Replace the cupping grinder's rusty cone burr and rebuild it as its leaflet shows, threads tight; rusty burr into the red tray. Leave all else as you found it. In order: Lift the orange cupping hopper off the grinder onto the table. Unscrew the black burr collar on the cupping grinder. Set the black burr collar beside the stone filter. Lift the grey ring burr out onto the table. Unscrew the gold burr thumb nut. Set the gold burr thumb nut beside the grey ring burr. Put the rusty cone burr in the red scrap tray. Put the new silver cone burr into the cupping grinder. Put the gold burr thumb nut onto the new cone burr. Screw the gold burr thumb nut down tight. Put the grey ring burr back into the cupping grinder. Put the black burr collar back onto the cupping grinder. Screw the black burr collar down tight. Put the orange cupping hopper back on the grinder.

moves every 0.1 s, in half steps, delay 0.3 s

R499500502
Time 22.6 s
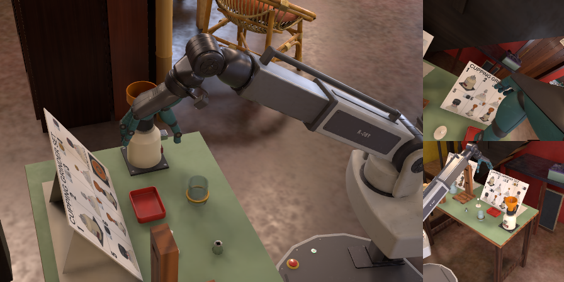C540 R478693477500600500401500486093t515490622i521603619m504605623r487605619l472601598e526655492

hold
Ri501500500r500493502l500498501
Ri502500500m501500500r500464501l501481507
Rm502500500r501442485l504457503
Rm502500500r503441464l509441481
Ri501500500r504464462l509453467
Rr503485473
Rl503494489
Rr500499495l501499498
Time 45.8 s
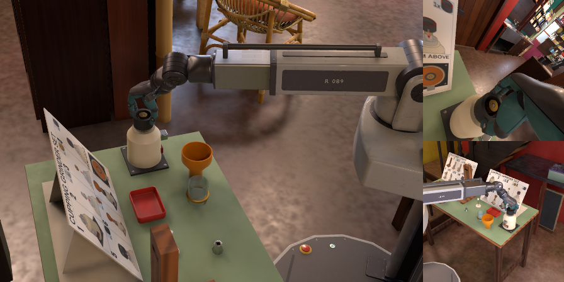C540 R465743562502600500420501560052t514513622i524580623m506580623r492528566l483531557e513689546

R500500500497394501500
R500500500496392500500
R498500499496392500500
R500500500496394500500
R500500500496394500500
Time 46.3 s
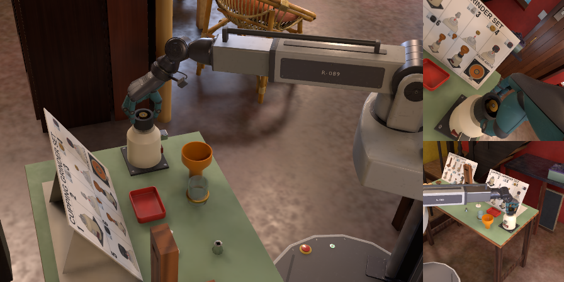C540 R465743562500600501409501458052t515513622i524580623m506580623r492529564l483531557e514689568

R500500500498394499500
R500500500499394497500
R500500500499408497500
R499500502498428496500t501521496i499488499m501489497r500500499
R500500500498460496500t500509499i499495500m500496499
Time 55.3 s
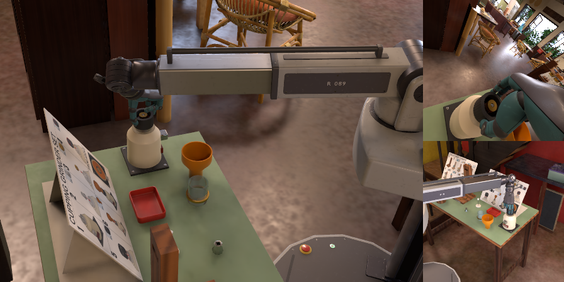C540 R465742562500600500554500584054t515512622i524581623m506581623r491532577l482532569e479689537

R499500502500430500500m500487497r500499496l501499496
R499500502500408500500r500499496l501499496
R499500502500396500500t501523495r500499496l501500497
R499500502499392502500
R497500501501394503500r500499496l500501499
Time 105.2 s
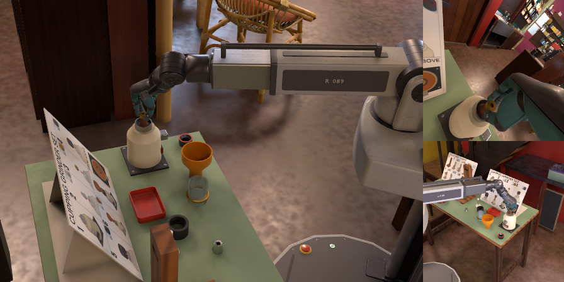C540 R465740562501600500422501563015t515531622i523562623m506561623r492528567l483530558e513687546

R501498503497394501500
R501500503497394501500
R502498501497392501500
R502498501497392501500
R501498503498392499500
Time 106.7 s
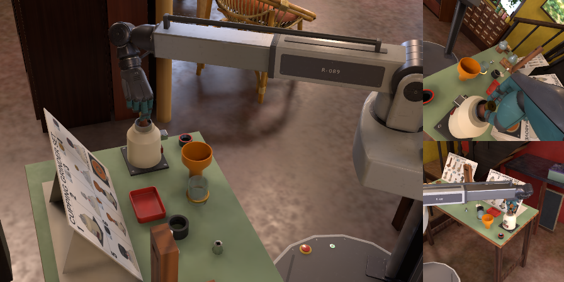C540 R465740562499600500546500411016t514530622i524561623m505561623r492529564l483531557e474688579

R501500503500542500500t500499500i500502500m500502500
R501498503500568500500t500495500i500507500m500507500r500500501l500500502
R499498502499590502500t500494500i500509500m500509499r499500505
R500500500499602502500t501497500i500506500m501506500r499502509l500500508
R500500500499606502500m501502500l500500505
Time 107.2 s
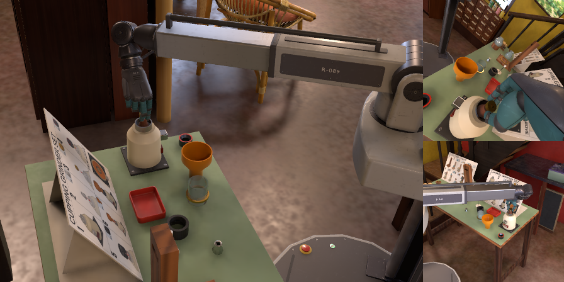C540 R466740562500600501532500405020t514528622i523564623m505564624r493529565l483531557e477688581

R500498500499606502500i501500499r500502507l499501509
R502498501499606502500r500501504l499501506
R500500500499606502500l500501506
R499500502501606503500l500501503
R499498502502606501500
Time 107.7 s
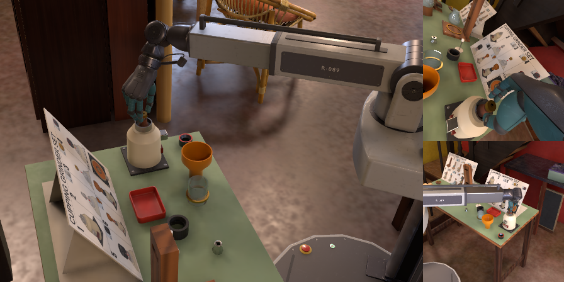C540 R465740562501600500444501417033t515524622i523572623m506572623r492531575l483531565e501687580

R500498500502606501500
R500498500503606502500
R498498499503604502500
R497498501503604502500
R497498501503606499500
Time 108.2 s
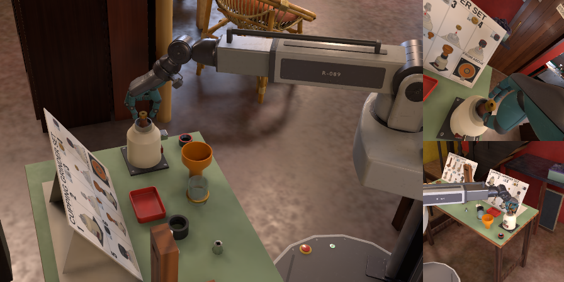C540 R465740562502600499400502492032t515524622i524571623m506572623r492531578l482532570e517687561

R499498502503608499500
R499498502503606499500t500501500i500501500m500498500
R499498502503606499500t500505500i500497500m500495500
R497498501502606497500t500506500m500494500
R499498502500606496500t500505500i500496500m500494500
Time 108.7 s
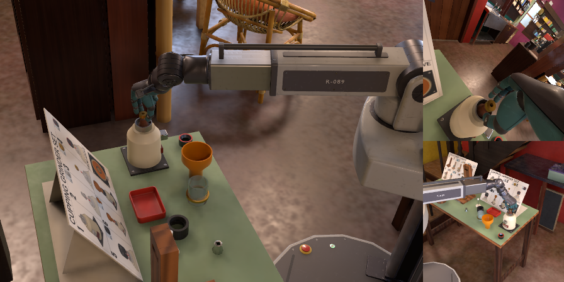C540 R466740562500600498446501584032t515524622i524571623m506572623r492531578l482532570e508687541

R499498502499606497500t500505500i500496500m500494500
R499498502501592498500t500500499i500496500m500494499
R499498502500572496500t501499499i500496500m500494499
R498500503500544496500i500496500m500499500
R498500503499518497500i500496500
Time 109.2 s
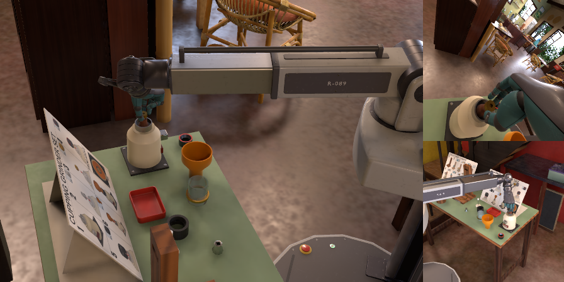C540 R466740562499600499540501591021t514529623i524567623m506563623r492531578l482532570e483687536

Ri500496499
Ri500495499m500499499
Rt501506499i499498499m500495498
R499500502500482500500t501513497i498494499m500492497r500499496l501500497
R499500502500458500500t502519494i498491498m499489496l502499496
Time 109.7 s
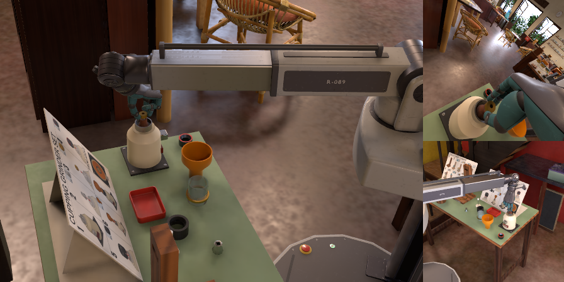C540 R466740562500600500570500572019t515527622i524561623m506562624r492531578l482532570e474687540

R500500500500432500500t501515495i499492498m499491496r500499496
R499500502500410500500t501512496i499493498m500492497r500499496l502499496
R499500502499398502500t500513495i498493498r500499496l501499496
R500498500499394502500t501516495i498492498m500491497r500499496l501499496
R500500500501394503500t501518494i498491498m499490496r500499496l501500496
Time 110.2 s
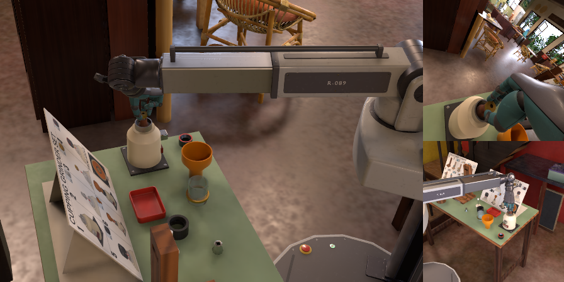C540 R465740562500600500538500592015t516530622i524560622m506560623r492530574l483531566e480687536

R500500500501392503500i498490497r500499496l501500497
R500500500499394502500r500499496l501500498
R502500501499394502500t500517494m500490495r500499496l500500498
R502500501499394502500
R502500501499394502500
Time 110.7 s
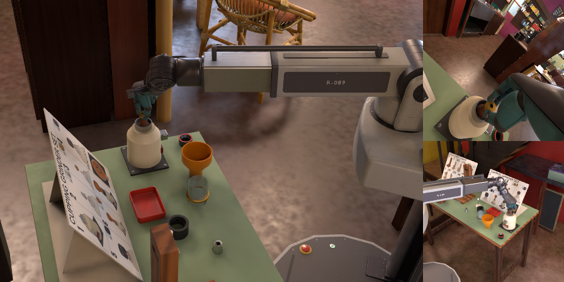C540 R465740562501600500453501588015t516530622i523561623m506560623r492529569l484530560e506687539

R502498501498394503500t500516494i499489497m499489495r500500497l500501499
R502498501496394502500
R502500501497394501500
R502498501497394501500
R501498503497392501500
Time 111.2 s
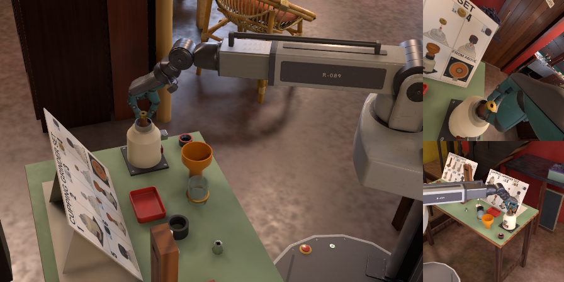C540 R465740562501600501400501500015t515531621i524561623m506561623r492528565l483530557e517687558

R501498503497392501500
R501498503497394498500
R501498503498394496500
R501498503499394497500
R501498503498394499500
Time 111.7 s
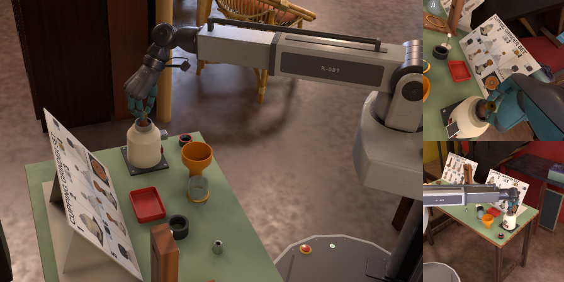C540 R465740562499600501438500422015t515531621i524561622m505561623r492528564l483531557e504687578

R501498503499408497500
R501498503499428497500
R501498503499456497500
R499496502499482497500
Rt501516495i498491498r499501498
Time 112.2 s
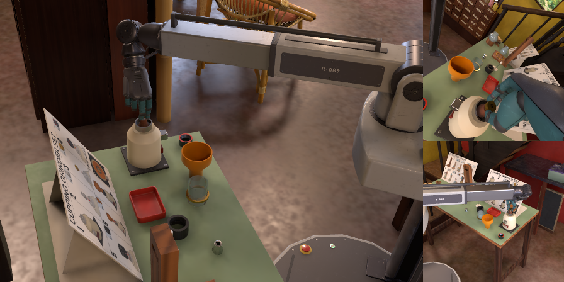C540 R466740562499600500533501406015t514530621i524560622m505561623r492528564l483531557e479687581

R501496503t501511497i499494499m501492497
R501496503
Rm500492497
Rt501514495r500500499
Rt501512496
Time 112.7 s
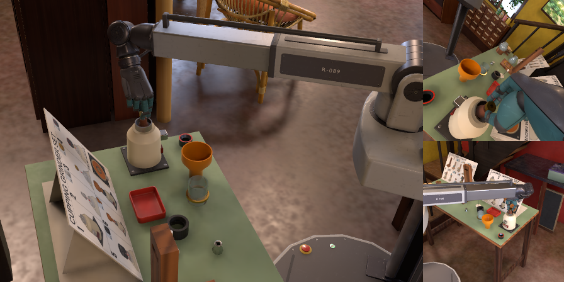C540 R466739562500600500546500411016t514530622i524560622m506561623r492529563l483531556e474687579

Rt502512496
R501484503
R501464503
R514460504500508500500
R531474506500518500500
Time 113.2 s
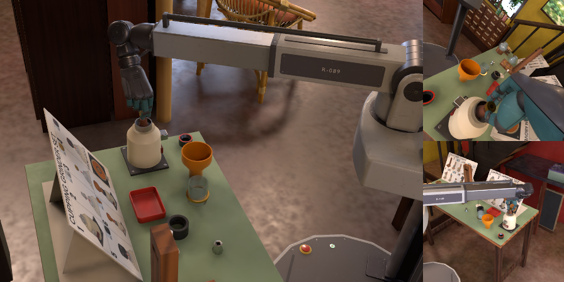C540 R466739562500600500546500411016t513530622i524560622m506561623r492529563l483531556e474687579

R556500512500534500500m500493497
R580524514500552500500t502513496
R589546514498570499500t502515495i498494499m500492497
R584562514498582499500t502517494i498493498m499491496
R574572515500586500500t502519494i498492498m499490496
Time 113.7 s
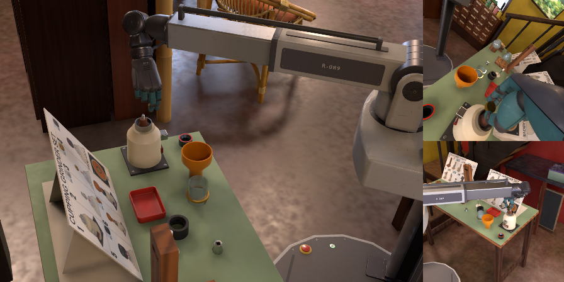C540 R474734564500600500528500404016t514529622i524560622m506560623r492529563l483531556e484681581

R566578513500588500500
R554588511500588500500t502518494
R543596509502586501500
R533596507502576501500
R523590504502562501500
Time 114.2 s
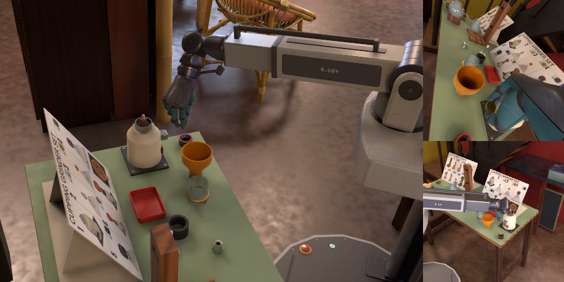C540 R495752567501600499452500412015t514530622i524560622m506560623r492529563l483531556e524696584

R510574503502542501500
R502558501502526501500
R500544500502514501500
R500532500
R497518501t502517494
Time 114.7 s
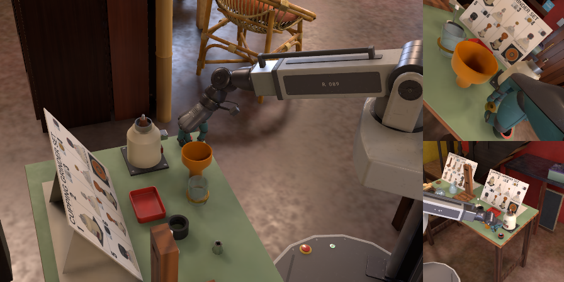C540 R502775568500600499412500452015t514530622i524560622m506560623r492529563l483531556e545714576

Rt502512496i499495499m500493497
R499502502t502513496
Rt502514495
Rt501512496m500494498
Rt500505499i500498500m500497499
Rt500499500i500499500m499500500r500501500
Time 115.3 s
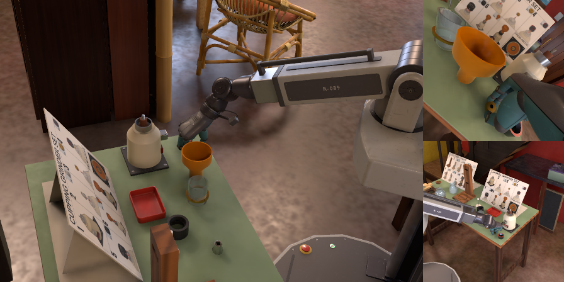C540 R502780568500600500410500456017t514529622i524560622m506561623r492529563l483531556e546720575

Ri500501500m500501500r500501500
Rt500499500r500500499
Ri500501500m500501500r500499500
Rt500498500i500502500m500502500
Rt500494500i499507500m500507499r500500502l500500502
Rt501491500i499510500m500512499r499501505
Rt501492500i500508500m500509500r499501505l500500508
Rt501494500m500504500r499502509l500499508
Rm501500500r500502507l500500505
Rr500502506l500501503
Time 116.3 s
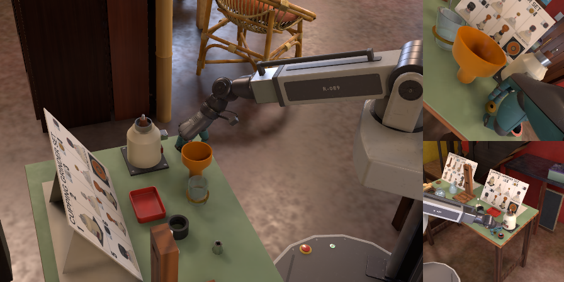C540 R502781568500600500410500456034t515521622i523569623m506571622r492529568l482531558e546720575

R499484502t500500501m500499500l500502506
R499462502t500499500i500499500m500500501
R501442498500502500500t500505500i500498500m500498500
R502430497500506500500t500506500
R502416492498512499500
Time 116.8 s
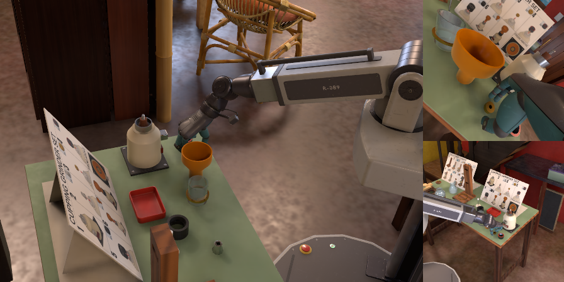C540 R502778568500600500410500455039t515517622i524572623m506572623r492531577l482532568e546719575

R498402487498516499500t500502500i500499500m500499500
R486396485500520500500t500507498i500496499m500496499r500499498l500500499
R471396483500524500500t500502500i500501500m500500501r500499500l500501501
R452406486500526500500m500502500
R437412489499528502500m500502501
